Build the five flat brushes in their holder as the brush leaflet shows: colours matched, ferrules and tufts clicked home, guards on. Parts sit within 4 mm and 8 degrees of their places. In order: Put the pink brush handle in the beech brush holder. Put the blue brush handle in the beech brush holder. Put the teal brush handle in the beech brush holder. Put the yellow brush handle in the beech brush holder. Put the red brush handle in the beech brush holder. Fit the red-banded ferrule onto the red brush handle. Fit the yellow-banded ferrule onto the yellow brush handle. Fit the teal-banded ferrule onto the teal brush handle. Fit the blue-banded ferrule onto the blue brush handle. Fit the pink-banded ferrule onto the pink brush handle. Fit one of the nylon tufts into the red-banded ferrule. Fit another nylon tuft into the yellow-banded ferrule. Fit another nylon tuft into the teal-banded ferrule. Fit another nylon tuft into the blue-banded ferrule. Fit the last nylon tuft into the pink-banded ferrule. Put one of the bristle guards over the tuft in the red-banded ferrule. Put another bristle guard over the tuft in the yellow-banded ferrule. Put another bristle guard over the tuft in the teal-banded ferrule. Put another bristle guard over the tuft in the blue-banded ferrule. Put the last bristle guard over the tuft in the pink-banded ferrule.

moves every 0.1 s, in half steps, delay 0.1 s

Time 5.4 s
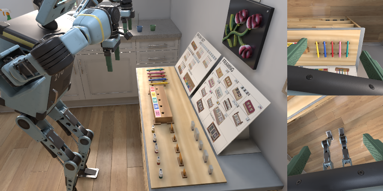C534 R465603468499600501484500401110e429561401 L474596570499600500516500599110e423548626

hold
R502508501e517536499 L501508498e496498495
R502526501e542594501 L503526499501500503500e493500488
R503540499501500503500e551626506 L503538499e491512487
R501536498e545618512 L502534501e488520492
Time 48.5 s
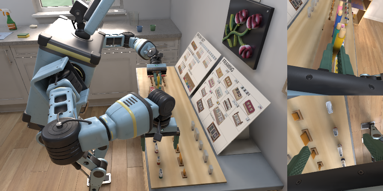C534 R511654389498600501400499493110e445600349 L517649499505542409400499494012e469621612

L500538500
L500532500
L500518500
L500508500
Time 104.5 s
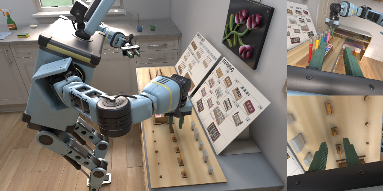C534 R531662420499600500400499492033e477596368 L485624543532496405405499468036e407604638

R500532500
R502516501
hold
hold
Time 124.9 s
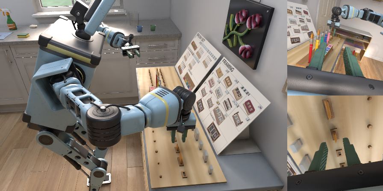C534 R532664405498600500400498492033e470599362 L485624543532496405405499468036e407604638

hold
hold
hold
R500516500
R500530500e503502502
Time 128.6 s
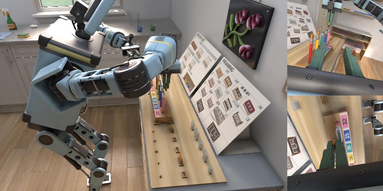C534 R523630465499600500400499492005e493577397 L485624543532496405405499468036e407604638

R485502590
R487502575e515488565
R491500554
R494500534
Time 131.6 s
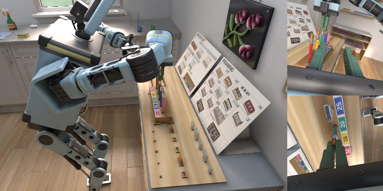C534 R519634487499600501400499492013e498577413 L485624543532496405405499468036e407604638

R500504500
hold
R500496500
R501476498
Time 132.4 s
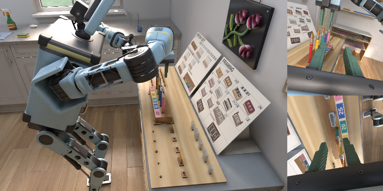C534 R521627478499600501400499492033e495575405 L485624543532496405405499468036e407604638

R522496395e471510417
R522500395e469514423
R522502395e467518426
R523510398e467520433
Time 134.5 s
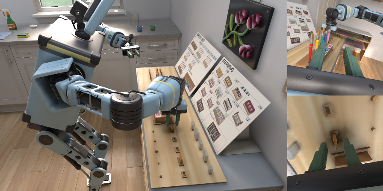C534 R530669436499600500400499492033e485598376 L485624543532496405405499468036e407604638

R500520500
R500510500
hold
hold
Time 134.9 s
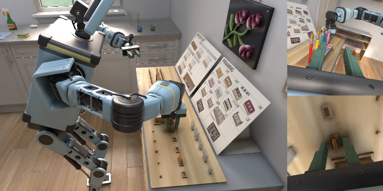C534 R529673436499600500400499492033e485599376 L485624543532496405405499468036e407604638

R500500500500500500467
hold
hold
hold
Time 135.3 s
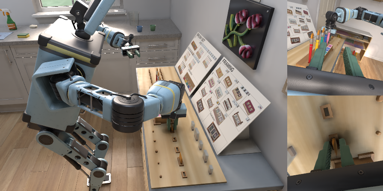C534 R529673436499600500400499492005e485599376 L485624543532496405405499468036e407604638

hold
hold
R500496500
R500478500
R500452500
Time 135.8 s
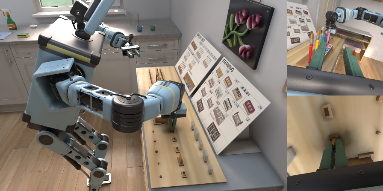C534 R529672436499600500400499492005e485599376 L485624543532496405405499468036e407604638

R499424502
R498406503
R500398504e496454502
R499396509e496450509
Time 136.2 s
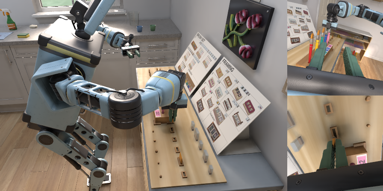C534 R529655436499600500400499492005e483591376 L485624543532496405405499468036e407604638

R495396518e499452513
R490406530e505458522
R486430555e515462536
R479460577
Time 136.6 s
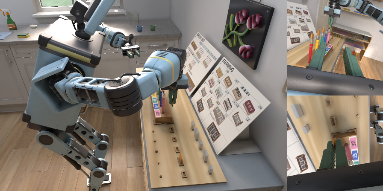C534 R528633442499600501400499492005e484581381 L485624543532496405405499468036e407604638

R475484594
R473498597
R475504586
R479502572e521488552
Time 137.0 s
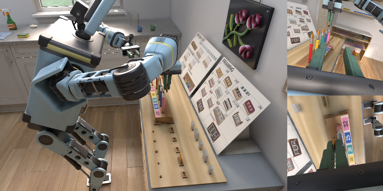C534 R523630462499600500400499492005e491578394 L485624543532496405405499468036e407604638

R485502552e513486539
R491502532e508494524
R497502515
R500500504
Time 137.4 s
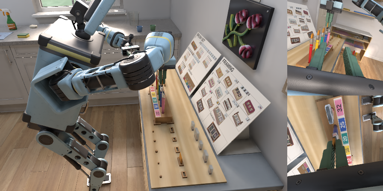C534 R520630472499600500400499492005e494576400 L485624543532496405405499468036e407604638

hold
hold
R500506500
R500512500
R500514500
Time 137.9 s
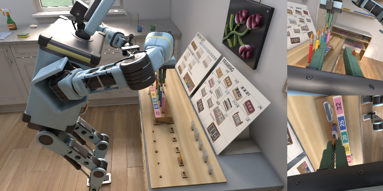C534 R520631473499600501400499492005e494577400 L485624543532496405405499468036e407604638

R500514500
R500516500
R501520498
R501522498
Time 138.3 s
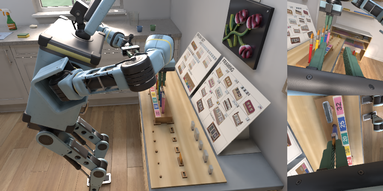C534 R520634473499600501400499492005e494578400 L485624543532496405405499468036e407604638

R498524499
R498526499
R501522498
R501512498
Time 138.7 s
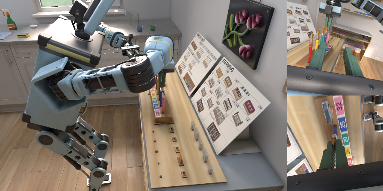C534 R520635473500600501400500492005e494579400 L485624543532496405405499468036e407604638

R501500498
R500492500
R500486500
hold
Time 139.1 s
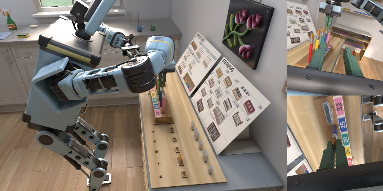C534 R520634473499600501400499492005e494578400 L485624543532496405405499468036e407604638

R500496500
hold
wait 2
R500506500
R500514500500500500528
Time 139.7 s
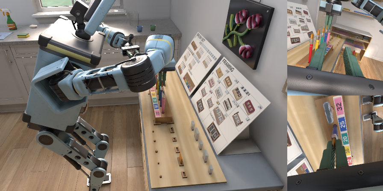C534 R520633473499600501400499492005e494578400 L485624543532496405405499468036e407604638

hold
hold
hold
R500496500
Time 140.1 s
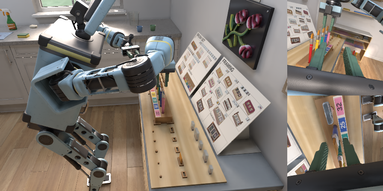C534 R520635472499600501400499492033e494579400 L485624543532496405405499468036e407604638

R500476500
R500458493e489474498
R506458461
R514470423
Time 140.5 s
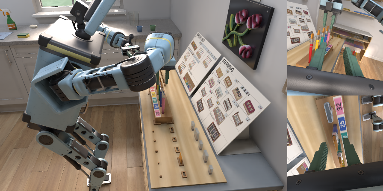C534 R520629471499600501400499492033e492575397 L485624543532496405405499468036e407604638

R516486401
R518498395
R518502395
R517502397e457514437
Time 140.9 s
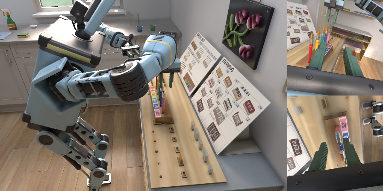C534 R524626449499600501400499492033e484579381 L485624543532496405405499468036e407604638

R517504397
R517508397
R517516397
R517522399
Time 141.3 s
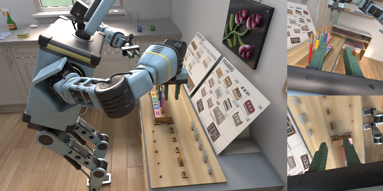C534 R527628426499600501400499492033e475584369 L485624543532496405405499468036e407604638

R516530401e461524461
R517540404e462520466
R514552412
R513564420
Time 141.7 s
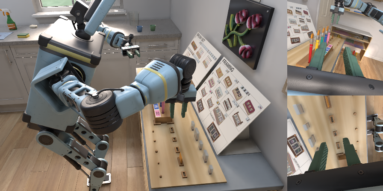C534 R531636404498600501400498492033e467590361 L485624543532496405405499468036e407604638

R511578435
R508588451
R506584468
R503574485
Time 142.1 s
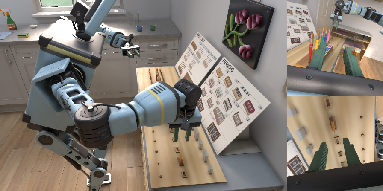C534 R532653391498600500400498492033e464597358 L485624543532496405405499468036e407604638

R502554494
R501534498
R500516500
hold
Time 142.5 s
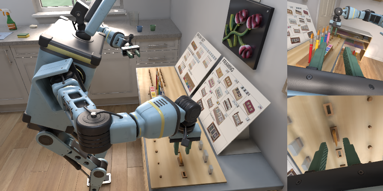C534 R533664389498600500400498492033e464600358 L485624543532496405405499468036e407604638

hold
hold
R501516503e503498502
R500534504e505502503
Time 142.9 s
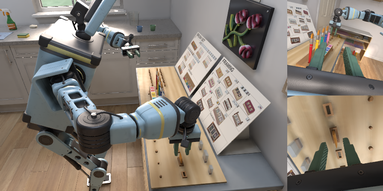C534 R532665389498600500400499492033e464600358 L485623543532496405405499468036e407604638

R501540503
R500536500
R500524500
R500512500
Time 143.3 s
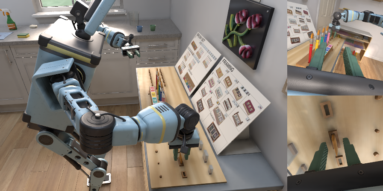C534 R532673390498600500400498492033e465601358 L485624543532496405405499468036e407604638

hold
hold
R500500500500500500467
hold
hold
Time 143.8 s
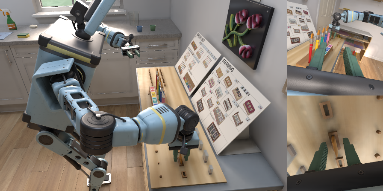C534 R532673390498600500400498492024e465602358 L485624543532496405405499468036e407604638

hold
hold
hold
R500496500
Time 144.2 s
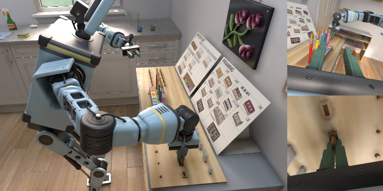C534 R532673390498600500400498492005e465602358 L485624543532496405405499468036e407604638

R500478500
R500454500
R500428504
R499410513
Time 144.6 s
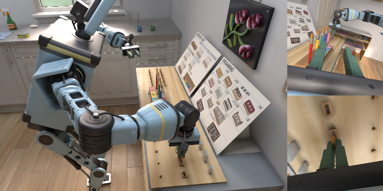C534 R532664390499600500400499492005e464599358 L485624543532496405405499468036e407604638

R494404527e502468504
R493408541500500500500e508466510
R490418556e514464516
R486432570e523472520
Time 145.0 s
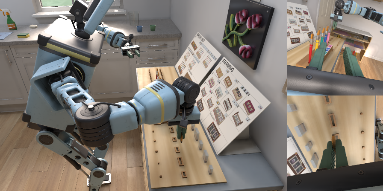C534 R531644399499600500400499492005e465592360 L485624543532496405405499468036e407604638

R484442580e525472523
R486452588
R482468593
R483474596
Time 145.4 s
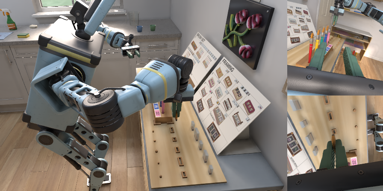C534 R528633418499600500400499492005e472586366 L485624543532496405405499468036e407604638

R482484598
R481490600
R481494600e540478552
R483498596e538476555
